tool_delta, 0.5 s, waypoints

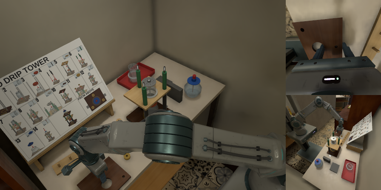R -231 823 408, 0 100 -1, -73 1 68, 58. Camera 844, -5 70 71, 100 7 0

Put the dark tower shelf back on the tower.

R418519340500500500490
